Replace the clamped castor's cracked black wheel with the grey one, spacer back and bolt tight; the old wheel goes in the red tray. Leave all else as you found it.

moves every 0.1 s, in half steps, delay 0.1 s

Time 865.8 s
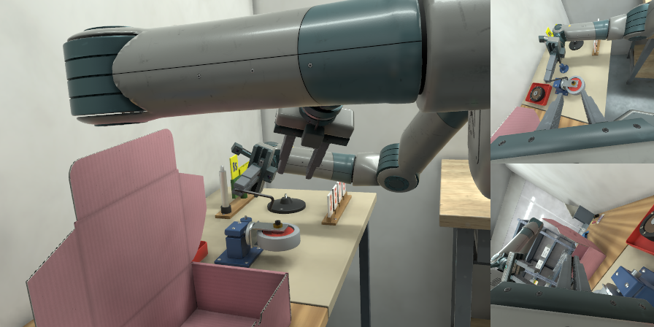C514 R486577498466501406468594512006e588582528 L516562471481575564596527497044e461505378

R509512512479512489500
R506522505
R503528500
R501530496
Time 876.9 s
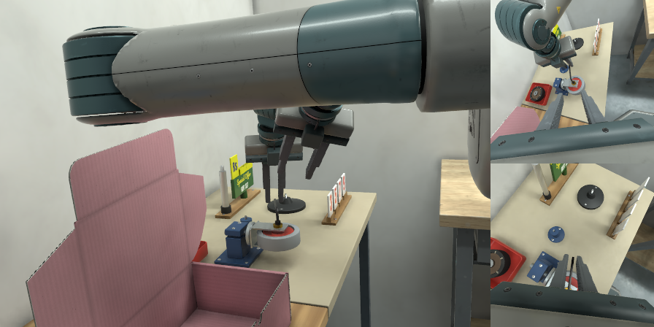C514 R507593522497593535600504499019e570524556 L516562471481575564596527497044e461505378

hold
R501494496504500501500
R499486494513500500500
R500480493517500501500
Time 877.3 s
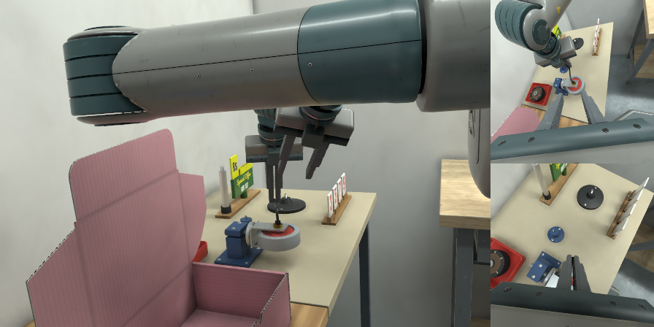C514 R507593522497593536600504499005e570524556 L516562471481575564596527497044e461505378

R499480494
R501478496e487486497
R502474497e493476502
R496466505498494499500e497456508
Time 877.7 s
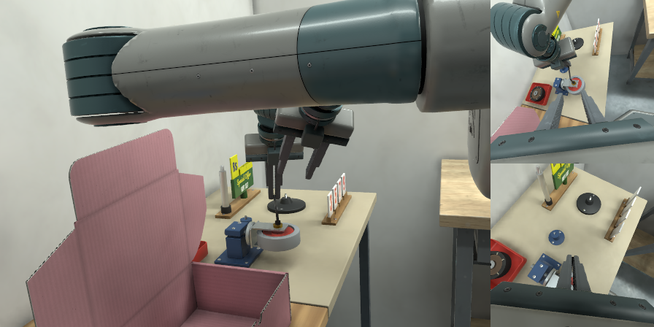C514 R507590521497590543600504500005e566523555 L516562471481575564596527497044e461505378

R486462515495486496500e506448512
R469462527492476494500
R455472536489466491500
R442484539487458490500
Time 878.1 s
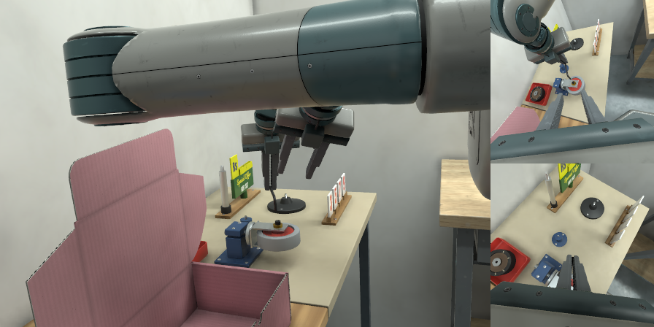C514 R504584524496592540600501508005e567516556 L516562471481575564596527497044e461505378

R434492540486454489500
R431494538484454491500
R428494535486454492500
R429494534486452492500
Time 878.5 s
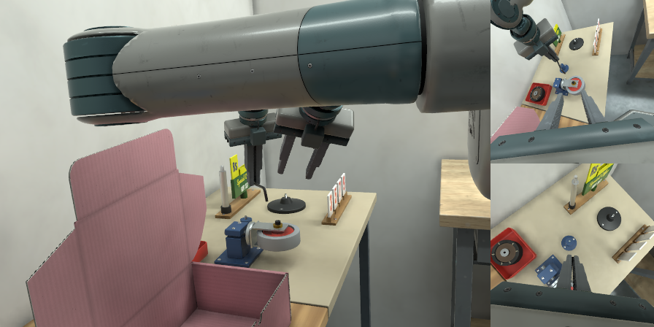C514 R494583531493595530595496532005e569513557 L516562471481575564596527497044e461505378

R427494533487452490500
R427494533487452490500
R427496533487452490500
R426496531486452492500
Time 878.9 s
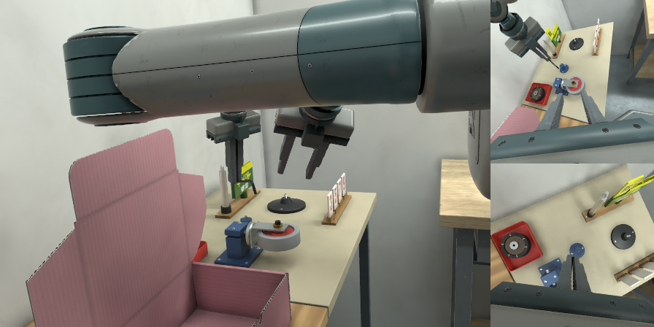C514 R482583537492597521582494556005e566511556 L516562471481575564596527497044e461505378

R427496533486452492500
R429494531486454492500
R429494531487454490500
R430494529487454490500
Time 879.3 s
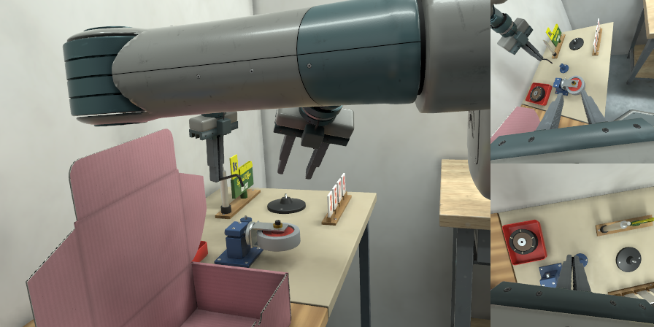C514 R470583542494599511564496576005e559511553 L516562471481575564596527497044e461505378

R429494531487452490500
R435496529489456491500
R447496523490464493500
R466496514495456496500
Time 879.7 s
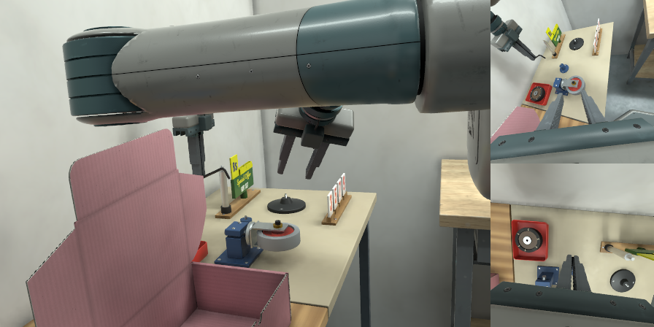C514 R458582548498600502543499590005e547511545 L516562471481575564596527497044e461505378

R485496506498432499500
R497496500500408500500
R502496497500394500500
R502498497500388500500
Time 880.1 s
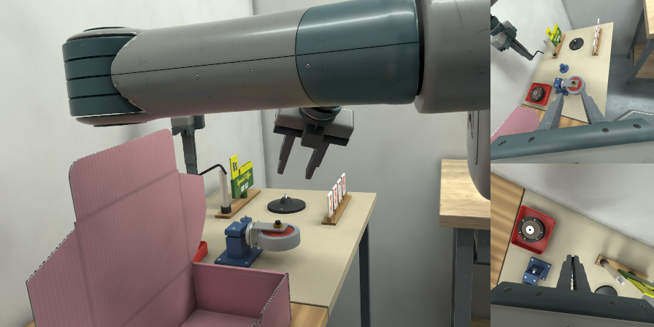C514 R455582550500600500506500600005e541511540 L516562471481575564596527497044e461505378

R501498496500386500500
R501498496500384500500
R501496496500384500500
R502496497500404500500
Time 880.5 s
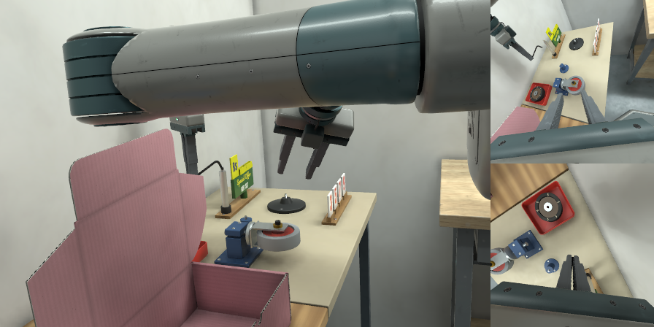C514 R455582550500600500445500583005e540511540 L516562471481575564596527497044e461505378

R502496497500438500500
hold
hold
hold
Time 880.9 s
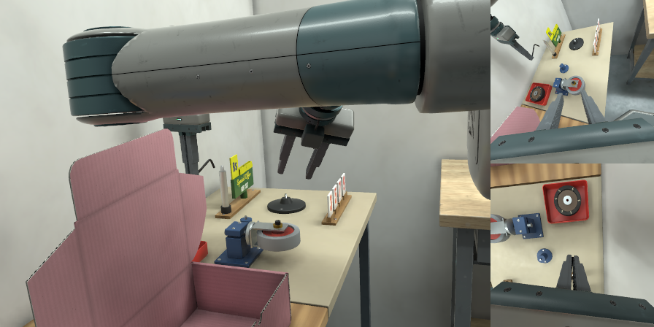C514 R455582550500600499420500560005e540510540 L516562471481575564596527497044e461505378

hold
R501508496501500508500
R498522496498500519500
R495540496494500531500
R492550497490500540500
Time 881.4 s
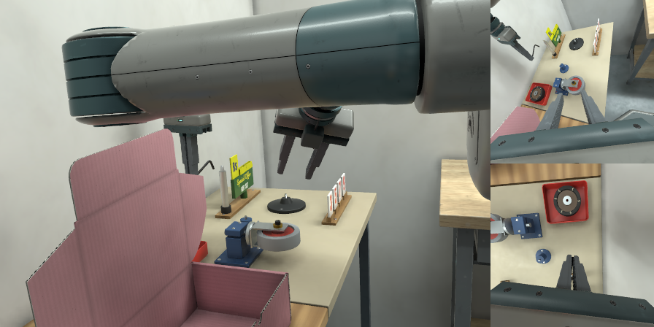C514 R454584549497600500419497559005e542511541 L516562471481575564596527497044e461505378

R489556494488500546500
R488558493488500549500
R488560493488500549500
R489560494489500547500
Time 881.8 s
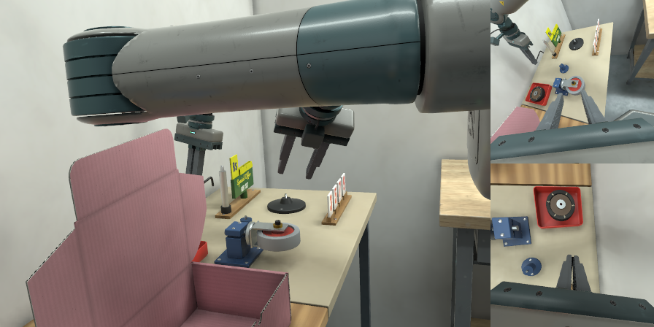C514 R453593549474596494421482559005e556520550 L516562471481575564596527497044e461505378

R492570494491500541500
R495576496493500532500
R498578496
R500570497
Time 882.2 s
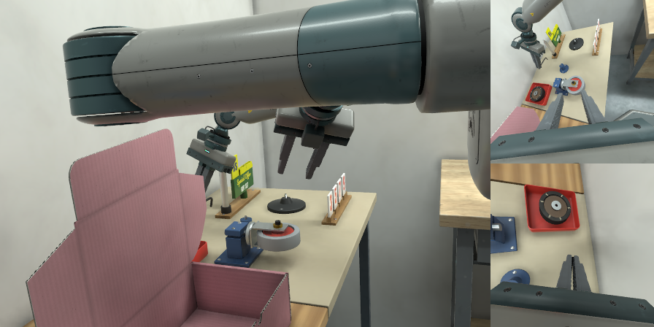C514 R451604549453587489427468561005e567530553 L516562471481575564596527497044e461505378

R501554496
R501538496
R501528496
R502524497
